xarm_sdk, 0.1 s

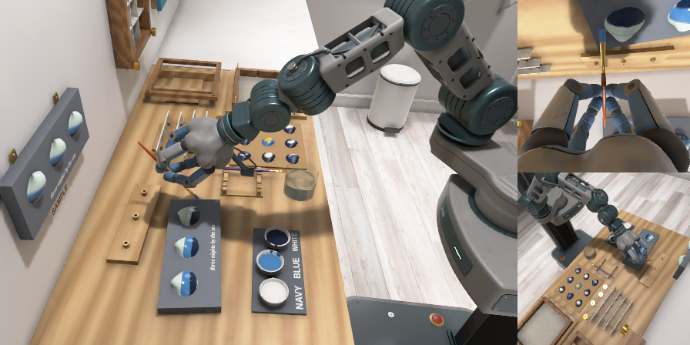R 752 -19 120, 74 -4 -67, 52 67 53, 12, tips 0 -15 157, 15 0 157, 0 16 156, -14 0 157. Base. Camera 563 620 670, 1 -77 -64, -99 -7 8
arm.set_servo_cartesian([751.7, -18.8, 119.8, 141.6, 30.8, 119.9])
arm.set_gripper_position(65)
arm.move_thumb(0.0, -14.8, 156.6)
arm.move_index(15.3, 0.0, 157.4)
arm.move_middle(0.0, 16.5, 156.2)
arm.move_ring(-14.3, 0.0, 156.9)
base.move(0.0, 0.0, 0.0)

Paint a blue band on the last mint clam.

arm.set_servo_cartesian([752.8, -18.5, 119.3, 141.4, 30.9, 119.9])
arm.set_gripper_position(0)
arm.move_thumb(1.0, -8.7, 154.2)
arm.move_index(3.4, -4.0, 151.6)
arm.move_middle(3.0, 8.4, 152.2)
arm.move_ring(-5.3, -4.0, 152.7)
base.move(0.1, 0.0, 0.0)
